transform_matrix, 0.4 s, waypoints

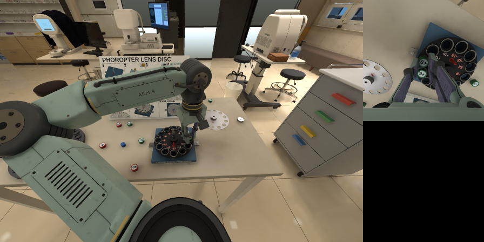R 548 -44 56, 0 0 -100, -40 92 0, 22. Base. Camera 238 -2 434, 72 -2 -69, -3 -100 0
matrix: -0.916 -0.401 -0.002 0.548 -0.401 0.916 0.003 -0.044 0.001 0.004 -1.000 0.056; gripper: 0.022
base: 0.000 0.000 0.000

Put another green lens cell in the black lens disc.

matrix: -0.916 -0.401 -0.002 0.549 -0.401 0.916 0.004 -0.044 0.000 0.004 -1.000 0.056; gripper: 0.035
